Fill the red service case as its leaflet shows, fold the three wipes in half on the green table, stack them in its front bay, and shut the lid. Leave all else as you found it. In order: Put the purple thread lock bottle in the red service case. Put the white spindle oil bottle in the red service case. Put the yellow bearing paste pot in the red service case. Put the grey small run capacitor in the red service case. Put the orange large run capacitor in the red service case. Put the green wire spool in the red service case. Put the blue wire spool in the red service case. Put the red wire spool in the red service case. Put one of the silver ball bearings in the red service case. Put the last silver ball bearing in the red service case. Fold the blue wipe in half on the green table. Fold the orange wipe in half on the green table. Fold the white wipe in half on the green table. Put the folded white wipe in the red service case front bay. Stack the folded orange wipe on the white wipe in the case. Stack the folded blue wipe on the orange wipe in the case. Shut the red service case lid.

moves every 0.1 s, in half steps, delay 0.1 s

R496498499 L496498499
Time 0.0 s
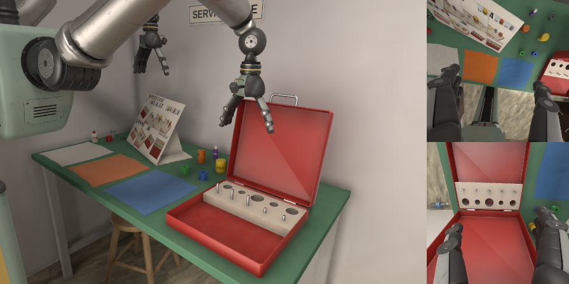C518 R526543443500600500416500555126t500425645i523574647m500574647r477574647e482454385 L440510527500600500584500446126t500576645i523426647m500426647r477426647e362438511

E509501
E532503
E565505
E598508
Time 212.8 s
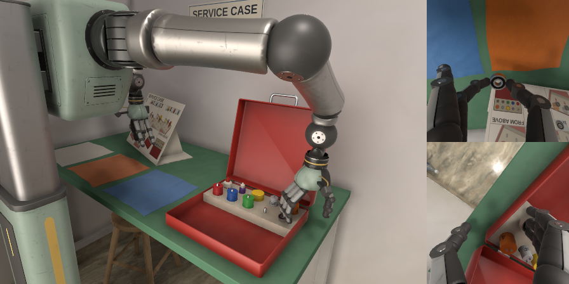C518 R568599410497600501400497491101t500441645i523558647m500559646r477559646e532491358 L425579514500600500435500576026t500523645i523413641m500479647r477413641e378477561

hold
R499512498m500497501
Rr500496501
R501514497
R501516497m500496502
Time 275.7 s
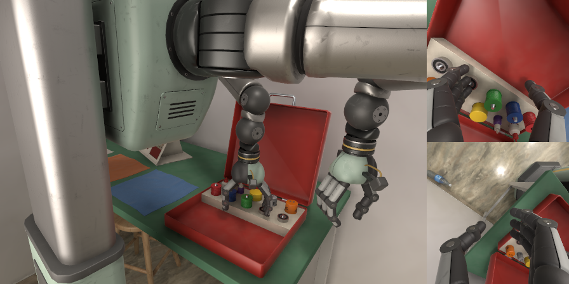C518 R575576376500600500400500491044t500469645i523530646m500530647r477530646e584490307 L527599418501600500400501506099t500560645i523442647m500443647r477443647e498493477

L497466499m500499500r500499500
L496458500m500498499e501468502
L497456499
L498460501
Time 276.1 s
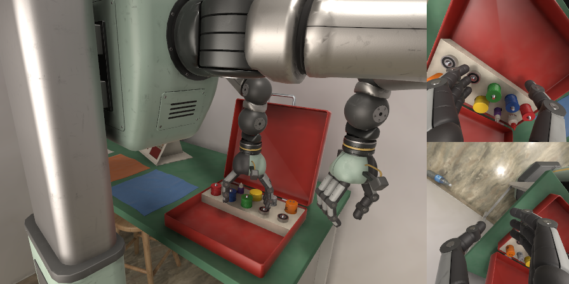C518 R575576376500600500400500491044t500469645i523530646m500530647r477530646e584490307 L527591418500600500400500506099t500560645i523442647m500443647r477443647e498489477

L498470501
L498482501
hold
hold
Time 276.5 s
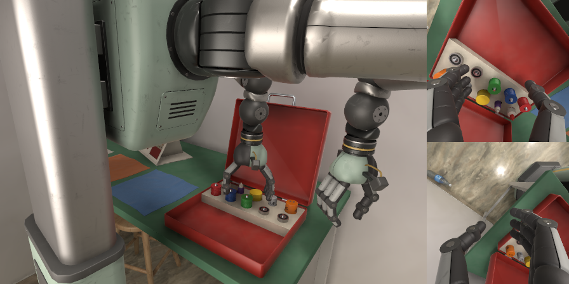C518 R575576376500600500400500491044t500469645i523530646m500530647r477530646e584490307 L527586418499600500400499506099t500560645i523442647m500442647r477443647e497485478

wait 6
R497494499 L497496499
R497486499e500486500 L497486499e500486500
R497472499e501474502 L497472499e502472499
R498460501e501462502 L496460500e500462500
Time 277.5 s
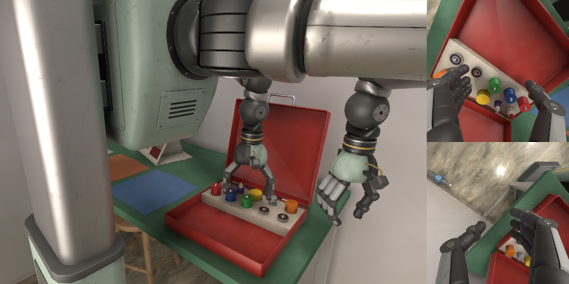C518 R575574376500600500400500491044t500469645i523530646m500530647r477530646e584487307 L527584418499600500400499506099t500560645i523442647m500442647r477443647e497481478

R496452500e501458502 L496454500e500458500
R497446502e500456500 L498448501e499452503
R498452501e500456500 L498450501e500454500
R497456499e501458502 L497456499e500458500
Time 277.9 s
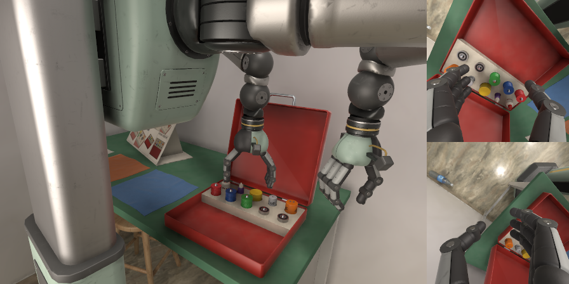C518 R575565376500600500400500491044t500469645i523530646m500530647r477530646e584479307 L527575418499600500400499506099t500560645i523442647m500442647r477443647e497474478

R497460499e501462502 L497462499e500464500
R497466499e501468502 L497466499e500468500
R496470500e501472502 L497470499e502470499
R496464500e501468502 L498466501e502466499
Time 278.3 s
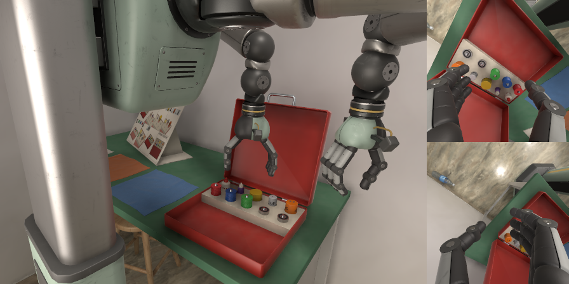C518 R575556376500600500400500491044t500469645i523530646m500530647r477530646e584469306 L527565418499600500400499506099t500560645i523442647m500442647r477443647e497464478

R497458499e501460502 L498460501e500462500
R498458501e501460502 L496458500e500462500
R497462502e501464502 L496462500e500464500
R496466500e501466502 L497466499e502466499
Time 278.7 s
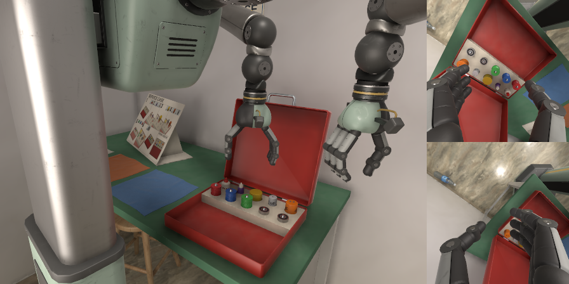C518 R575548376500600500400500491044t500469645i523530646m500530647r477530646e584463307 L527558418499600500400499506099t500560645i523442647m500442647r477443647e497457478

R497460499e500462500 L497462499e502462499
R497462499e501460502 L497462499e502462499
R497470499e501462502 L496472500e502468499
R496484500e501478502 L496486500
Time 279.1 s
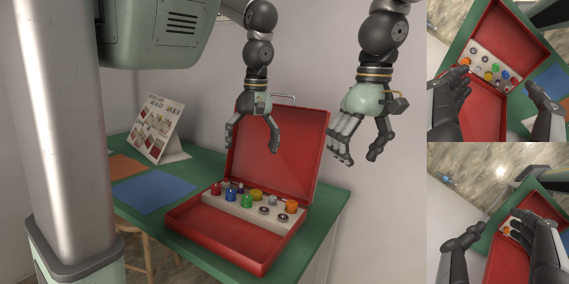C518 R575539376500600500400500491044t500469645i523530646m500530647r477530646e584452307 L527549418499600500400499506099t500560645i523442647m500442647r477443647e498447478

hold
hold
hold
L497496499
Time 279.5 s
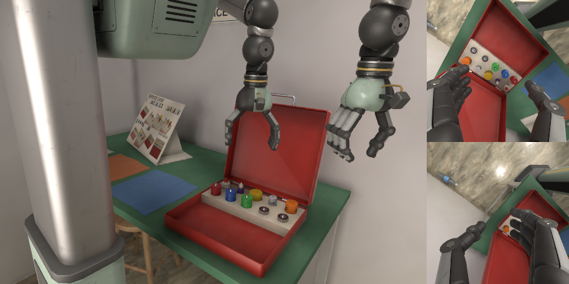C518 R575538376500600500400500491044t500469645i523530646m500530647r477530646e584452307 L527549418499600500400499506099t500560645i523442647m500442647r477443647e498447478

hold
B498502501
B494510503
B488520506
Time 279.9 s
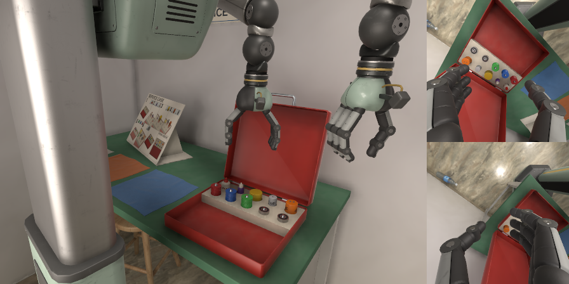C518 R574538376500600500400500491044t500469645i523530646m500530647r477530646e584452307 L527548418499600500400499506099t500560645i523442647m500442647r477443647e497447478

B481530509
B475538512
B470546514
B467551516
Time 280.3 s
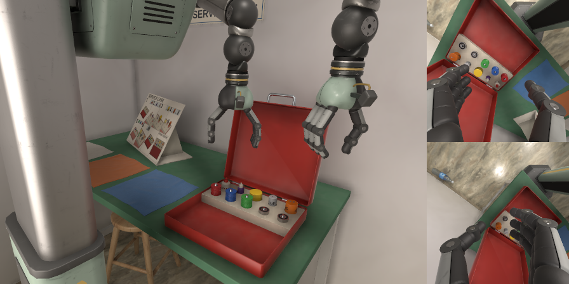C518 R561538382500600500401500489044t500469645i523530646m500530647r477530646e572452314 L512548423499600500400499504099t500560645i523442647m500442647r477443647e480446482

B467552517
B467552517
B467551516
B469546515
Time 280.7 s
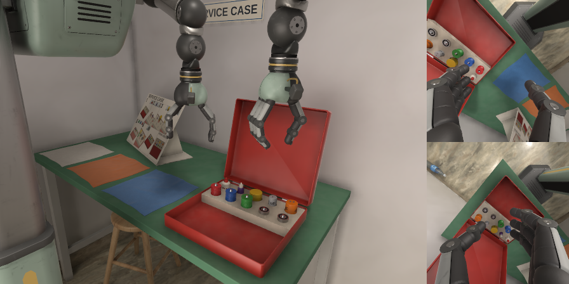C518 R533538393500600500401500483044t500469645i523530646m500530647r477530646e548452325 L482548431499600500400499499099t500560645i523442647m500442647r477443647e448446488

R499498498 B473541514
B479534511
B485525507
B491514504
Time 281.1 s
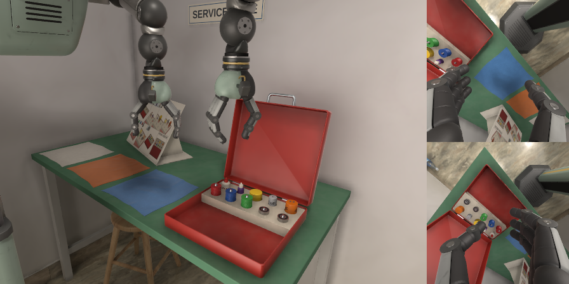C518 R510538401501600500402501479044t500469645i523530646m500530647r477530646e528452333 L457548437500600500400500494099t500560645i523442647m500442647r477443647e422447492

hold
hold
hold
hold
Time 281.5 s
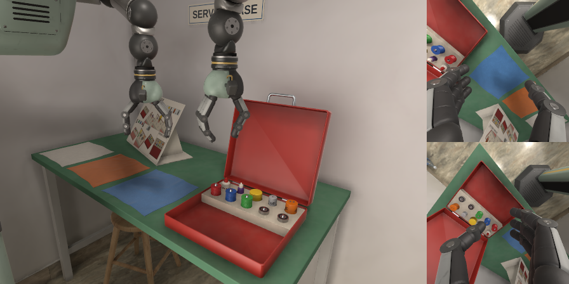C518 R506538402500600500402500479044t500469645i523530646m500530647r477530646e525452335 L454548438499600500400499494099t500560645i523442647m500442647r477443647e417447493

hold
hold
hold
hold
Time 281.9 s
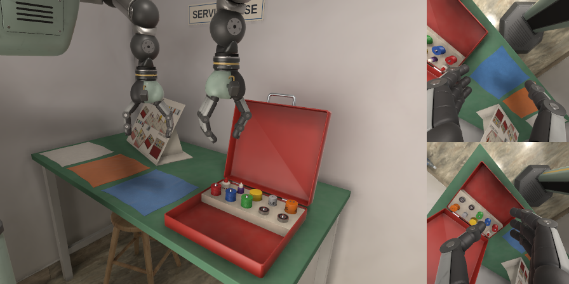C518 R506538402500600500402500479044t500469645i523530646m500530647r477530646e525452335 L454548438499600500400499494099t500560645i523442647m500442647r477443647e417446493

hold
hold
E497503
E480520
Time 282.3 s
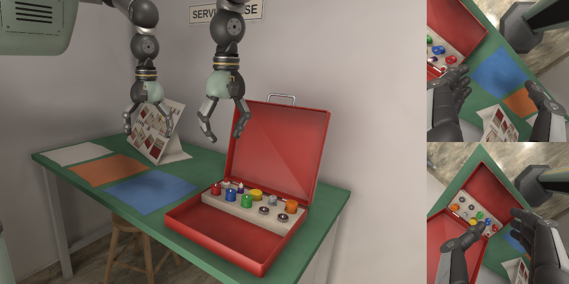C518 R507538402500600500402500479044t500469645i523530646m500530647r477530646e525452335 L454548438499600500400499494099t500560645i523442647m500442647r477443647e417447493

E457543
E443557
E450550
hold
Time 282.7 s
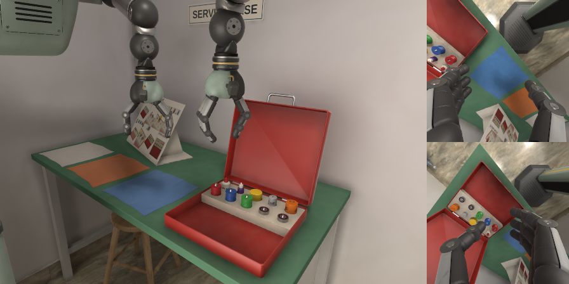C518 R506538402500600500402500479044t500469645i523530646m500530647r477530646e525452335 L454548438499600500400499494099t500560645i523442647m500442647r477443647e417446493

R497498499
hold
hold
hold
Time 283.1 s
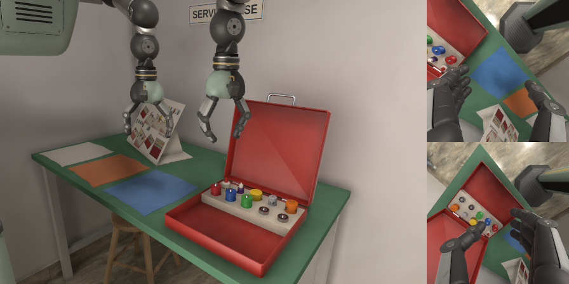C518 R507538402500600500402500479044t500469645i523530646m500530647r477530646e525452335 L454548438499600500400499494099t500560645i523442647m500442647r477443647e417446493

hold
hold
R491506512500496500500t500501500m500499500 L494506512500494500500t500496500i500503500m500504500r500503500
R483516528500492500500t500505499i500498500m500497499r500498500 L488514527500488500500t500493500i500507500m500507500r500507500
R474528548500486500500t500501500i500499500m500498500r500499500e522494569 L482524549500480500500t500490500i500510500m500510500r500510500
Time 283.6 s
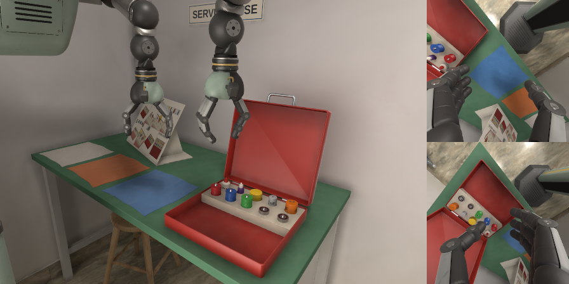C518 R506539403500600500403500477043t500469645i523530646m500530647r477530646e525452336 L453549439499600500400499491096t500558645i523443647m500444646r477444647e417447494

R467538566500480500500t500503500i500498500m500498500r500498500e526482596 L478534567499474498500t500490500i500511500m500511500r500511500
R463542574502478499500t500499500i500499500m500500501r500499500e520486608 L474538575499470498500i500511500m500511500r500511500
R462544572502478499500 L474538575502468499500t500494500i500512500m500512500r500511500
R461546570500476500500t500499500 L475540572502468499500t500494500i500512500m500512500r500512500
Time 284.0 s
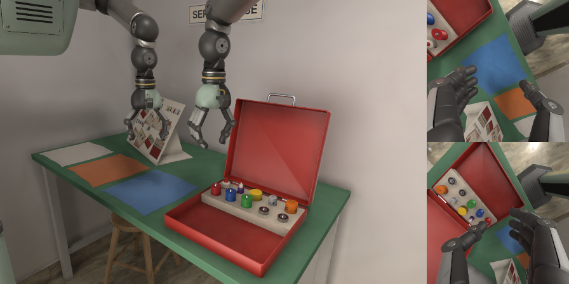C518 R499548418500600500407500463039t500471645i523528646m500528647r477528646e530450355 L449557454499600500404499471074t500549645i523456647m500457646r477457647e408451503

R464544568500476500500m500500499 L475540569500468500500t500493500i500512500m500512500r500512500
R464544571502476499500 L476538574500468500500t500492500i500510500m500506500r500510500
R462544572502478499500 L474538575502468499500t500491500i500505500m500505500r500505500e452516529
R460546573501478502500 L474540575502468499500t500490500i500504500m500504500r500503500e454518525
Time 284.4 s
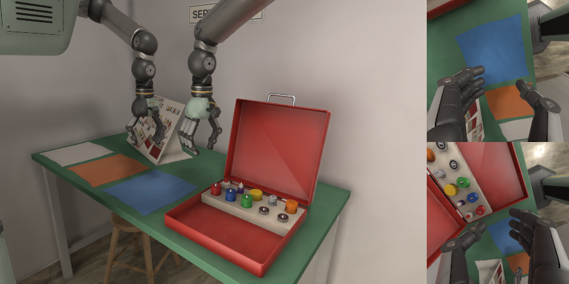C518 R492559434501600500416500446040t500470645i523528646m500528646r477528646e530455378 L445566470499600500414499448055t500541645i523469647m500468647r477470647e397457511

R462546572501476502500 L476540574500468500500i500501500m500501500r500501500e441544525
R462544569502476499500 L476538574500468500500t500491498i500506499m500505499r500506499
R462544569502478499500 L475538572502470499500t500499500i500501500m500501500r500501500
R464544571502478499500 L482540562502474499500t500497500
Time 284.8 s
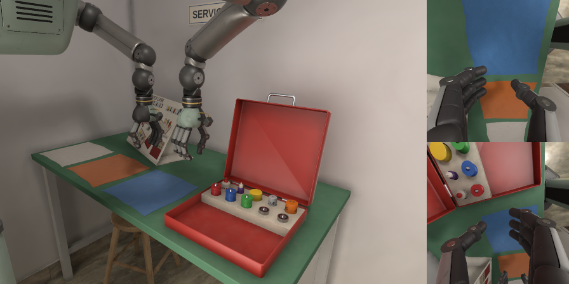C518 R484569450500600500426500432040t500470645i523528646m500528646r477528646e524462397 L440575487500600500430499429042t500532645i523473646m500472646r477473646e385464516

R465544570502478499500 L489544549502480499500t500491498i500503499m500503499r500503499
R472544559500482500500 L500544533t500482495i500508498m500508498r500508498
R479546549501486502500 L506546521500498500500t500499500i500499500m500500501r500499500
R491546534 L509544516t500505502m500497501e505542486
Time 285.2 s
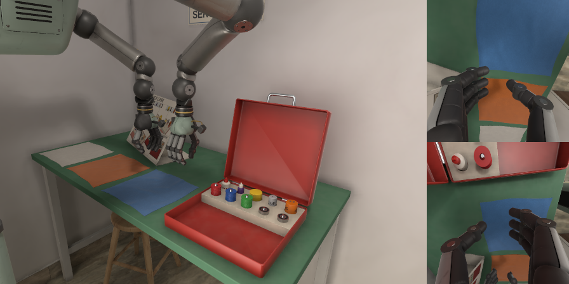C518 R476581466500600499438499421040t500470645i523528646m500528646r477528646e512470415 L439586498500600500439500421027t500521642i523477645m500476645r477477645e381471516

R498544524502498499500 L510540513e506542485
R502544519 L506530508
R501542517 L504522505
R500532513 Lt500501500
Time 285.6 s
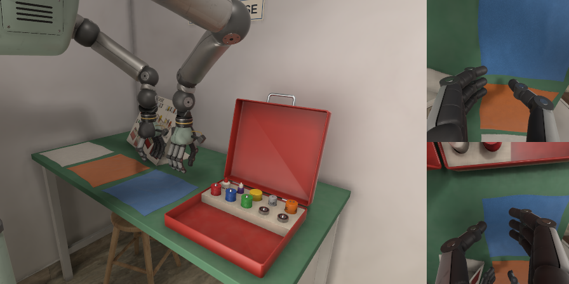C518 R477591471500600500439500421040t500470645i523528646m500528646r477528646e507477419 L440594501500600500439500421039t500529645i523473646m500472646r477473646e382478514

R502520509
R500508503 L499498498
R499502498
hold
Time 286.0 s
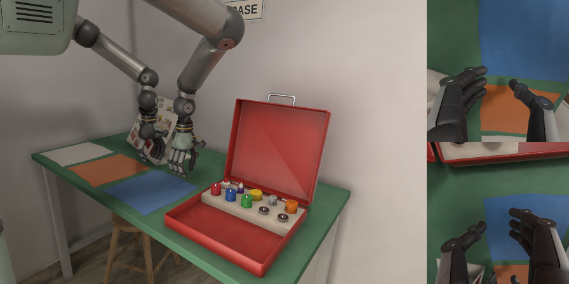C518 R477594473500600500439500421040t500470645i523528646m500528646r477528646e505479420 L440594501500600500439500421039t500529645i523473646m500472646r477473646e382478514

hold
hold
hold
R500498497 L500498497
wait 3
Le496510498
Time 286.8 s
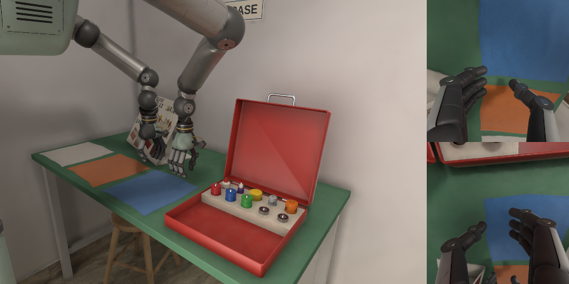C518 R477594472500600500439500421040t500470645i523528646m500528646r477528646e505479420 L441594501500600500439500421039t500529645i523473646m500472646r477473646e382478514

Le484530495
L499498498e476542491
Le476546488
L499498498e478548484
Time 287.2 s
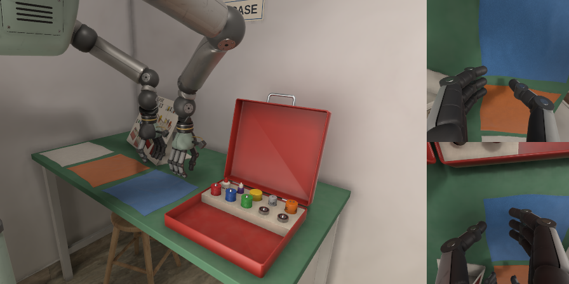C518 R477594472500600500439500421040t500470645i523528646m500528646r477528646e506479420 L441594501500600500439500421039t500529645i523472646m500472646r477473646e377486512

Le478548481
Le483544481
Le486544478
Le486544475
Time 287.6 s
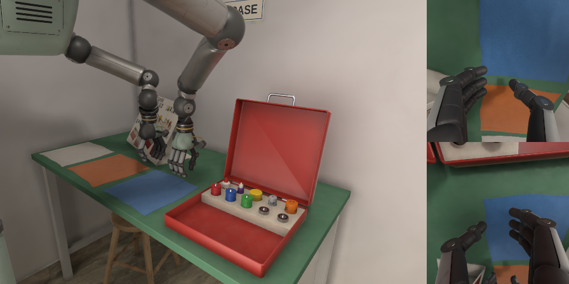C518 R477594472500600500439500421040t500470645i523528646m500528646r477528646e505479420 L441594501500600500439500421039t500529645i523472646m500472646r477473646e372496508

L499498498e489542473
Le492542470
L500498497502500499500e494542469
Le496540465
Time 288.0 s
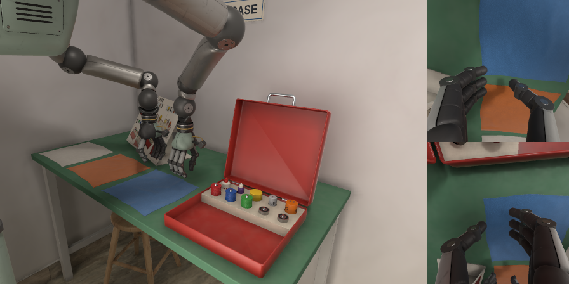C518 R477594472500600500439500421040t500470645i523528646m500528646r477528646e505479420 L441594501500600499439500421039t500529645i523472646m500472646r477473646e369505502

L500498500e499536466
Le502524476
hold
hold
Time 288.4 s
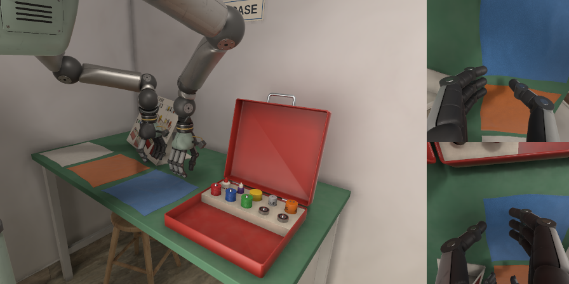C518 R477594472500600500439500421040t500470645i523528646m500528646r477528646e505479420 L441594501500600500439500421039t500529645i523472646m500472646r477473646e368511497

hold
hold
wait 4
R499506496 L500504497
R499514496 L503512498e511494504
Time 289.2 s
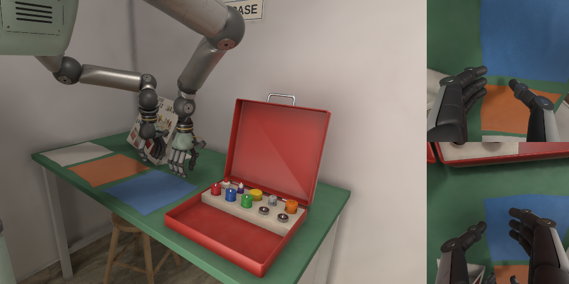C518 R477595472500600500439500421040t500470645i523528646m500528646r477528646e505479420 L441595501500600500439500421039t500529645i523472646m500472646r477473646e368511497

R501522494 L508522497e516490505
R502530493 L512528496e522494499
R502534493 L511534494
R499532496 L509532496
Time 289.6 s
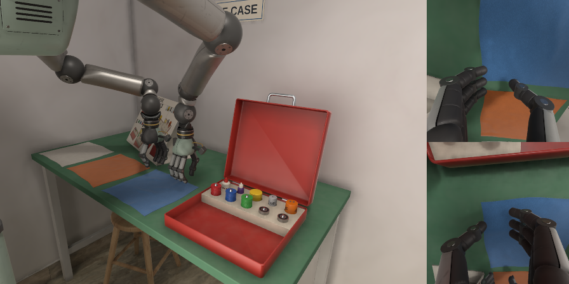C518 R478600472500600500439500421040t500470645i523528646m500528646r477528646e504481420 L443600500500600500439500421039t500529645i523472646m500472646r477473646e371510497

R499526496 L505528496
R499522498 L502522496
R499516498 L500514497500500500500
R500508497 L499510498
